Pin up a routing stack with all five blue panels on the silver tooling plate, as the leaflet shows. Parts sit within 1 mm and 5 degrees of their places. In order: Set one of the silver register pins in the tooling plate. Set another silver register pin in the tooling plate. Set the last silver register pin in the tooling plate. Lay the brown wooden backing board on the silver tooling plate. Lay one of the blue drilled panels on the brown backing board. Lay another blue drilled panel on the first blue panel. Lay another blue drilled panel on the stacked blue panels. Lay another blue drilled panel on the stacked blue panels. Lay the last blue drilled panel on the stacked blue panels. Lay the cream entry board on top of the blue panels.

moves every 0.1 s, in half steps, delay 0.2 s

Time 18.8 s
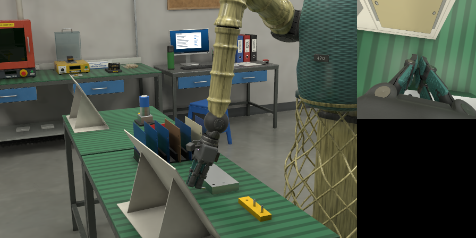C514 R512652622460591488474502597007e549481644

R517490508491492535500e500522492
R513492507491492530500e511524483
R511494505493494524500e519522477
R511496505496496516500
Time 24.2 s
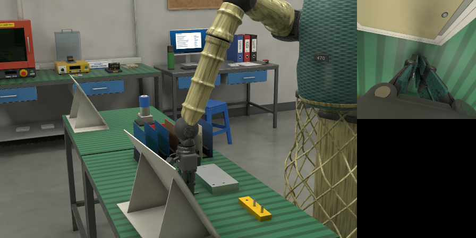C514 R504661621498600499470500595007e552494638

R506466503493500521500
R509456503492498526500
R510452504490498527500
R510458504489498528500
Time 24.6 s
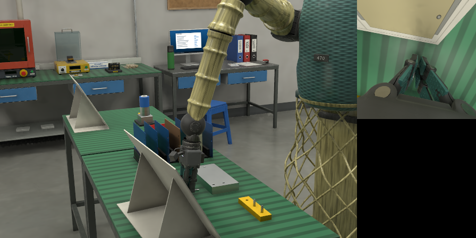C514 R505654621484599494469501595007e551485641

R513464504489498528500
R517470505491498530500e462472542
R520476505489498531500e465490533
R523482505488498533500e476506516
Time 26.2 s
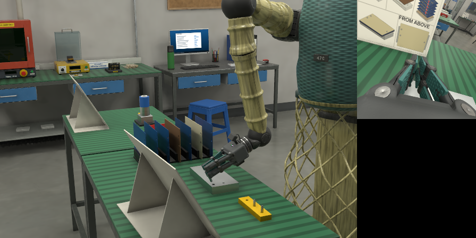C514 R526642626415540464462501592007e551502636

R503504503499500504500e490520504
hold
hold
hold
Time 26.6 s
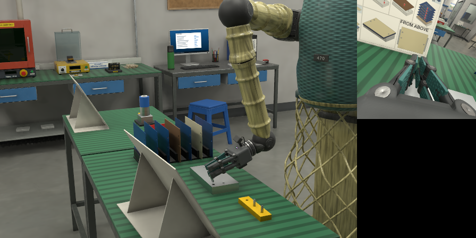C514 R528643626414535464461501592007e548507637

hold
hold
R501502501499500501500
R504504501497500506500
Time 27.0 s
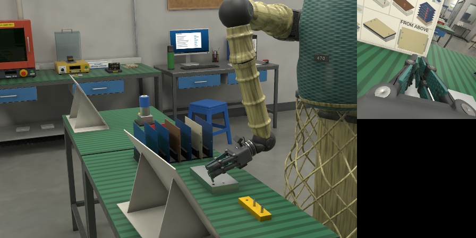C514 R528643626414535464461501592007e549507637

R506506503496500507500
R506506503496500507500
R506506503496500507500
R504506501496500507500
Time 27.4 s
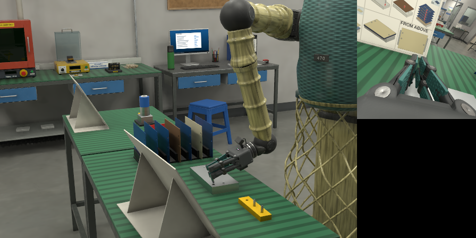C514 R529644627412531463461501592007e550511636

R501510501
R501512501
R503508500
R506506503
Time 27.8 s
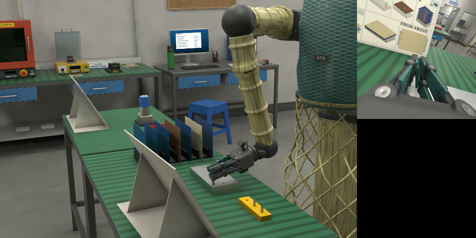C514 R529646627411527462461502592007e551515635

R509504503
R510504504
R510506504
R510506504
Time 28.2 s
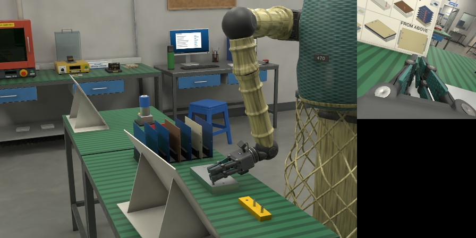C514 R530647628411526462461502592007e551516634

hold
hold
hold
hold
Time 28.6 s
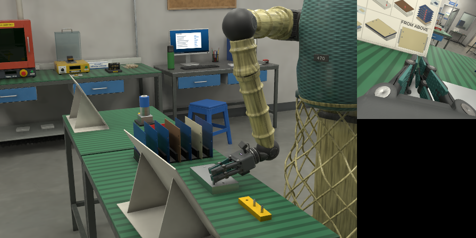C514 R531648628411526462461502592007e551517634

hold
R503504500
R501508501
R501510501
R501510501
hold
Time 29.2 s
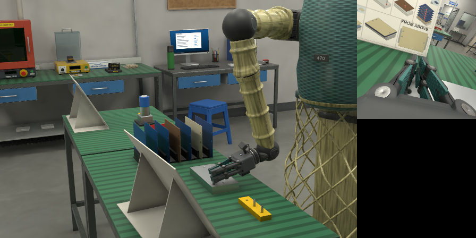C514 R531649628411527462461502592007e551518634

R503504500
hold
hold
R501502501501500499511
hold
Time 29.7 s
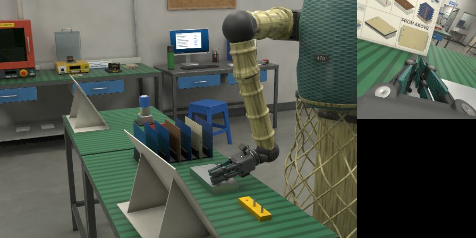C514 R531649628411527462461502592007e551519634

hold
hold
hold
R501500499
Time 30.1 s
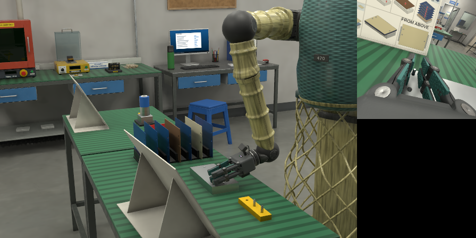C514 R531650628411527462461502592018e551519634

hold
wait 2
R500496500503498497500
R499492499504494493500
R497488497507490487500
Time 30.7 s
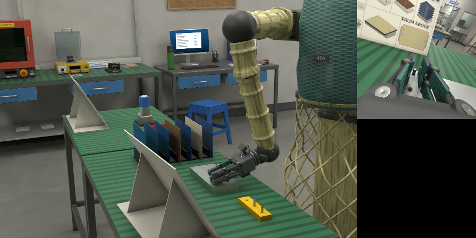C514 R531650628412528462461501592018e551518634

R496486499512486481500
R494484497514484480500
R494482497514484480500
R496482496514484480500
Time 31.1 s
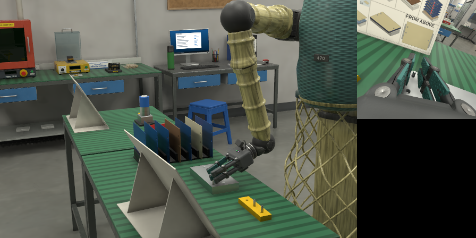C514 R530647627420541457452499588018e549507637

R496482496514482480500
R497484497515482479500
R497482494515482479500
R500482492514482480500
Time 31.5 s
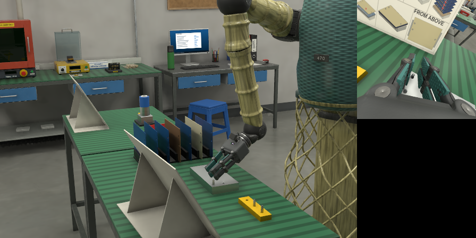C514 R529643626433557452441498581018e546493642

R504484487514482480500
R517488471512478481500
R532492456510476484503
R549500436506478491500
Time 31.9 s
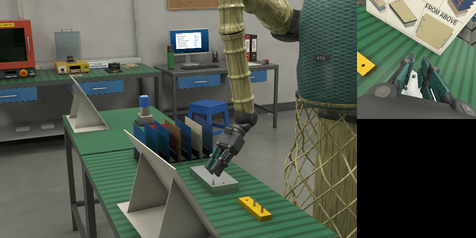C514 R531640623449570450430500571018e545481647

R561506423501478499500
R568510416499478501500
R567510417499478501500
R564510423499480501500e518518481
